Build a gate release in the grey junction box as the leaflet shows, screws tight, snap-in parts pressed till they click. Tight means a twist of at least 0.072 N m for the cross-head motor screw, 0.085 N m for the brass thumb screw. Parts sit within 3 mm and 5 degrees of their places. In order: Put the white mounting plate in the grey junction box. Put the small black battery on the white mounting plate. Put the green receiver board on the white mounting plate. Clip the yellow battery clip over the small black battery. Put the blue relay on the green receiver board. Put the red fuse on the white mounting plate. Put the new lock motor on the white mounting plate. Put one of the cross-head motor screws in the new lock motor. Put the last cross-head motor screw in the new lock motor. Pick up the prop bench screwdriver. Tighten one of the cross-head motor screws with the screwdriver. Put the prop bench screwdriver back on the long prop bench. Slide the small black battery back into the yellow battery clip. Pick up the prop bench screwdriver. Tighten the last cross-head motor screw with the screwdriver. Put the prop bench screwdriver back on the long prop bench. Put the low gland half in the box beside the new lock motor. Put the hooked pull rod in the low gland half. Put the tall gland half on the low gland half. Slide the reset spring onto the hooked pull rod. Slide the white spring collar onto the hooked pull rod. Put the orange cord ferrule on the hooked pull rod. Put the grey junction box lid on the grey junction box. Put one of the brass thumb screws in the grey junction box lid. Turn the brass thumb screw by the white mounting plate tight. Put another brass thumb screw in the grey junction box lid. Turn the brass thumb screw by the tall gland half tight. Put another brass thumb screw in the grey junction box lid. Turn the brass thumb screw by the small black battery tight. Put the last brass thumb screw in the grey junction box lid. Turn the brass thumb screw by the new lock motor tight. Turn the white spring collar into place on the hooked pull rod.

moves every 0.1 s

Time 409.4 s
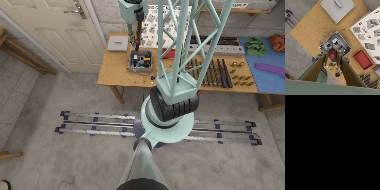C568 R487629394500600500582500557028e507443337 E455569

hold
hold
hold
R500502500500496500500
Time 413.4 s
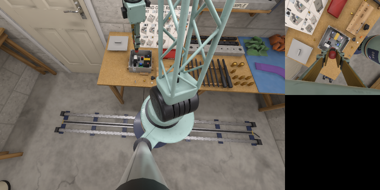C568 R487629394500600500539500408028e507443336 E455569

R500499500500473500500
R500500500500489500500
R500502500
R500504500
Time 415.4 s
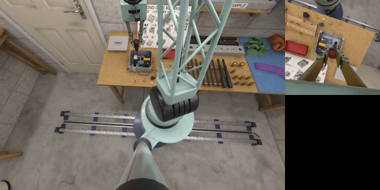C568 R487629394500600500401500489028e507443337 E455569

R500502500500541500500
R500502500500540500500
R500502500500540500500
R500502500500541500500
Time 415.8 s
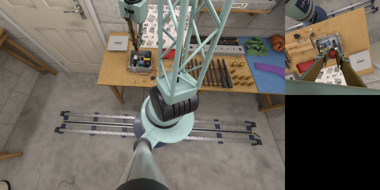C568 R487629394500600500416500555028e507443337 E455569

R500502500500540500500
R500502500500540500500
R500502500500540500500
R500502500500540500500
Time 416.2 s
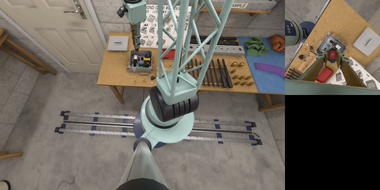C568 R487629394500600500463500593028e507443337 E455569

R500502500500541500500
R500502500500540500500
R500502500501540500500
R500502500501540500500
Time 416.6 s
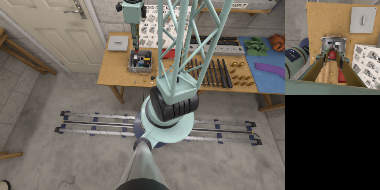C568 R487629394500600500523500597028e507443337 E455569

R500502500500540501500
R500502500500540501500
R500502500501541500500
R500502500501536500500
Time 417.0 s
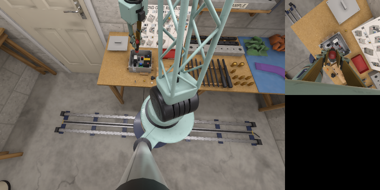C568 R487629394500600500575500566028e507443337 E455569

R500502500500520500500
hold
hold
hold
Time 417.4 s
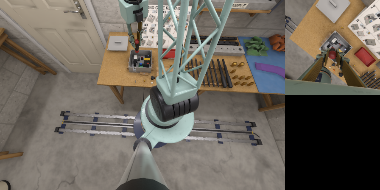C568 R487629394500600500585500552028e507443337 E455569

R500502500500496500500
R500502500500493500500
R500500500
R500498500500499500500
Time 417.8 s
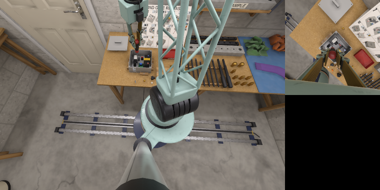C568 R487629394500600500582500557028e507443337 E455569

R500497500
R500498500500497500500
R500500500500483500500
R500500500500468500500
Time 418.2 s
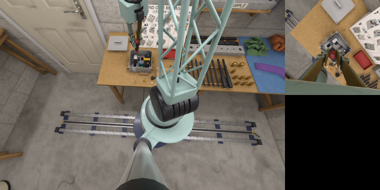C568 R487629394500600500579500562028e507443336 E455569

R500500500500462500500
R500500500500461500500
R500500500500461500500
R500499500500462500500
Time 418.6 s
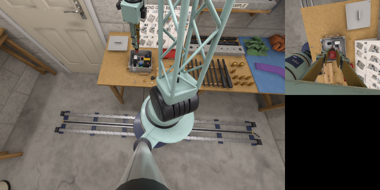C568 R487629394500600500532500595028e507443336 E455569

R500499500500462500500
R500500500500461500500
R500500500500461500500
R500500500500461499500
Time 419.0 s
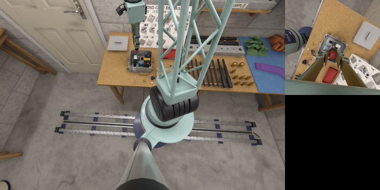C568 R487629394500600500466500594028e507443336 E455569

R500500500500461499500
R500500500500460500500
R500500500500459500500
R500499500500459500500
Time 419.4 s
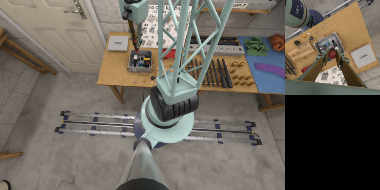C568 R487629394500600500422500563028e507443336 E455569

R500499500500460500500
R501500500500461500500
R500500501500461500500
R500500500500461499500
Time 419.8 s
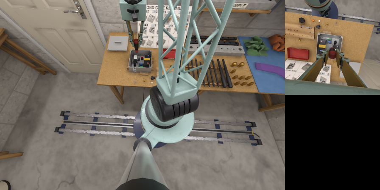C568 R487629394500600500400500498028e507443336 E455569

R500500500500461499500
R500500500500461500500
R500500500500461500500
R500499500500461500500
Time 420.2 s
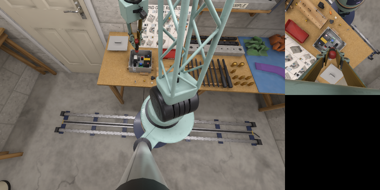C568 R487629394500600500419500442028e507443336 E455569

R500499500500462500500
R500500500500462500500
R500500500500461500500
R500500500500461499500
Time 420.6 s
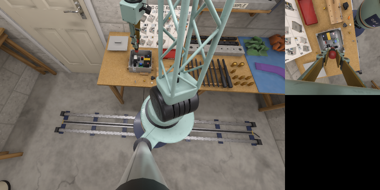C568 R487629394500600500458500409028e507443336 E455569

R500500500500461499500
R500500500500461500500
R500500500500461500500
R500499500500461500500
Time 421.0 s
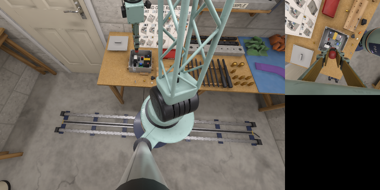C568 R487629394500600501525500403028e507443336 E455569

R500499500500462500500
R500500500500474500500
R500500500500489500500
R500502500
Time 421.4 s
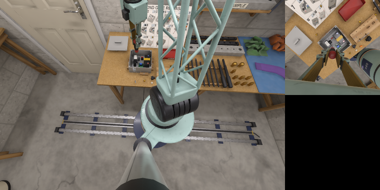C568 R487629394500600501560500420028e507443336 E455569

R500504500
R500504500500512500500
R500502500500528500500
R500502499500538500500
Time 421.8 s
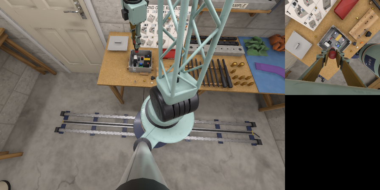C568 R487629394500600501543501410028e507443337 E455569

R500502500500540500500
R500502500500540500500
R500502500500541500500
R500502500500540500500
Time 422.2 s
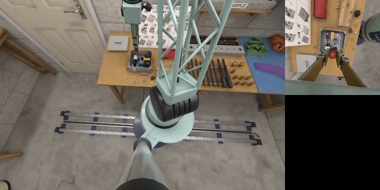C568 R487629394501600500483500401028e506443337 E455569

R500502500500540501500
R500502500500540501500
R500502500500541500500
R500502500500541500500
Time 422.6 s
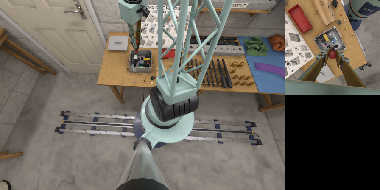C568 R487629394500600500430500429028e507443337 E455569

R500502500500540500500
R500502500500540500500
R500502500500540500500
R500502500500540500500
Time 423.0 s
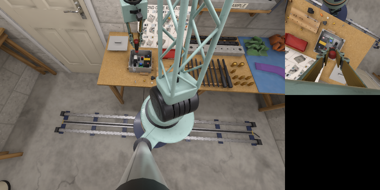C568 R487629394500600500402500482028e507443337 E455569

R500502500500541500500
R500502500500541500500
R500502500500540500500
R500502500500540500500
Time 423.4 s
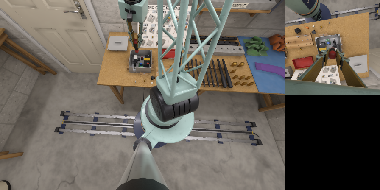C568 R487629394500600500409500542028e506443337 E455569

R500502500500540500500
R500502500500540500500
R500502499500541500500
R500502500500540500500
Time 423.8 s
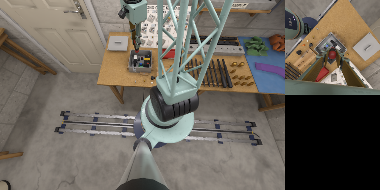C568 R487629394500600500450500586028e506443337 E455569

R500502500500540500500
R500502500500540500500
R500502500500540500500
R500502500500540501500
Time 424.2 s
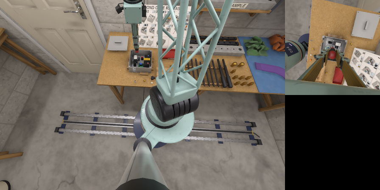C568 R487629394500600500508500600028e506443338 E455569

R500502500500540501500
R500502500501541500500
R500502500500541500500
R500502500500540500500
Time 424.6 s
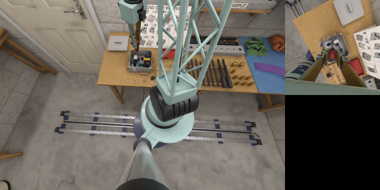C568 R487629394500600500558500581028e507443337 E455569

R500502500500535500500
R500502499501520500500
R500502500500507500500
hold
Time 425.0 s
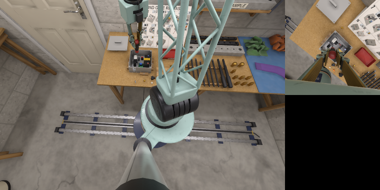C568 R487629394500600500585500552028e507443337 E455569

hold
R501502500500496500500
R501502500500493500500
R500500500500495500500
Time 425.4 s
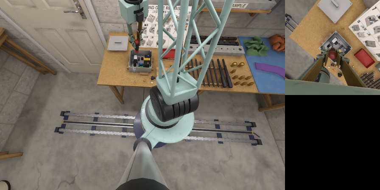C568 R487629394500600500583500556028e507443337 E455569

R500498500
R500497500
R500498500500497500500
R500500500500483500500
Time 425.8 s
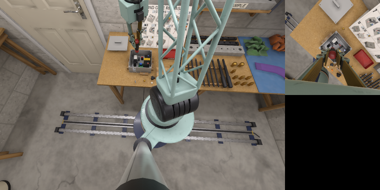C568 R487629394500600500580500559028e507443336 E455569

R500500500500468500500
R500500500500462500500
R500499500500462500500
R500500500500462500500
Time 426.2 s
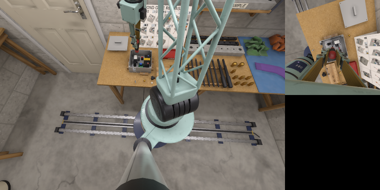C568 R487629394500600500539500592028e507443336 E455569

R500500500500462500500
R500500500500461500500
R500499500500461499500
R500500500500462500500
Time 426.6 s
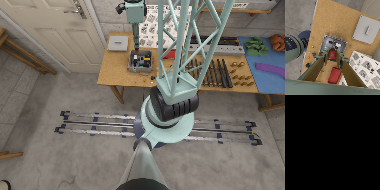C568 R487629394500600500480500598028e507443336 E455569

R500500500500461500500
R500500500500460500500
R500499500500460500500
R500500501500460500500
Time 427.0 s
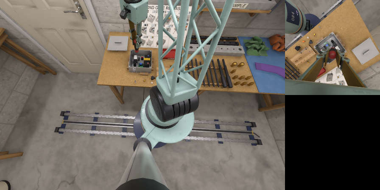C568 R487629394500600500427500569028e507443336 E455569

R500500500500460500500
R500500500500459499500
R500500500500460499500
R500500500500461500500
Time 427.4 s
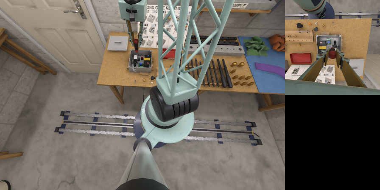C568 R487629394501600500401501514028e507443337 E455569

R500500500500461500500
R500499500500461500500
R500499500500461500500
R500500500500462500500
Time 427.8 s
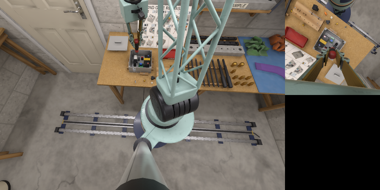C568 R487629394500600500411500455028e507443336 E455569

R500500500500461500500
R500500500500461500500
R500500500500461500500
R500500500500461500500
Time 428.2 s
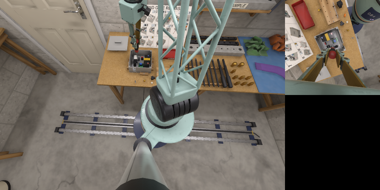C568 R487629394500600500446500416028e507443337 E455569

R500500500500462499500
R500499500500461499500
R500499500500461500500
R500500500500461500500
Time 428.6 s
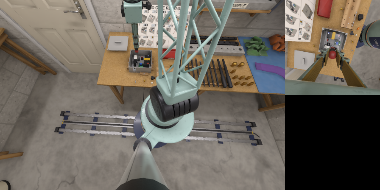C568 R487629394501600500510500401028e507443336 E455569

R500500500500461500500
R500500500500462500500
R501499500500473500500
R500500500500489500500
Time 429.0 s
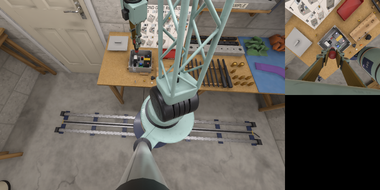C568 R487629394500600501559500419028e507443336 E455569

R500502500
R500504500
R500504500500512500500
R500502499500528500500
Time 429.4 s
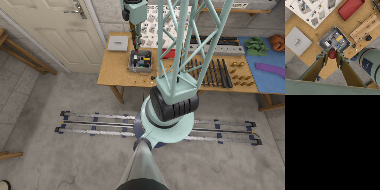C568 R487629394500600500559500419028e507443337 E455569

R500502500500538500500
R500502500500540500500
R500502500500540500500
R500502500500540500500
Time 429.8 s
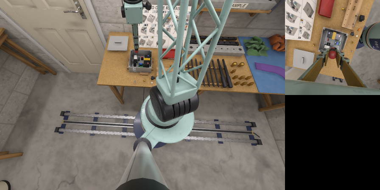C568 R487629394501600500507500400028e506443337 E455569

R500502500500541500500
R500502500500540500500
R500502499500540500500
R500502500500540500500
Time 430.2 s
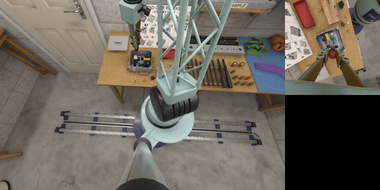C568 R487630394501600500448501414028e506443337 E455569

R500502500500540500500
R500502500500541500500
R500502500501541500500
R500502500500540500500
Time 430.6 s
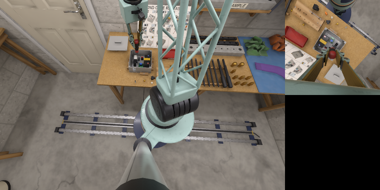C568 R487630394501600500405501467028e506443337 E455569

R500502500500540500500
R500502500500540500500
R500502500500528500500
R500502500500512500500
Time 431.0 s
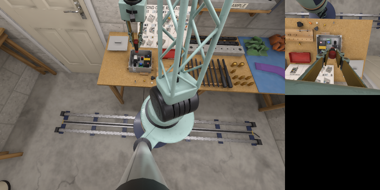C568 R487630394501600500402501520028e506443337 E455569

hold
hold
R500502500500516500500
R500502500500532500500
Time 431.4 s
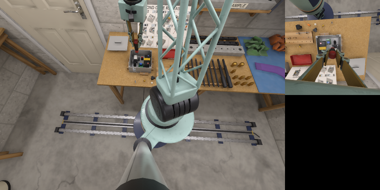C568 R487630394501600500405501531028e506443337 E455569

R500502500500538500500
R500502500500538500500
R500502500500538500500
R500502500500538500500
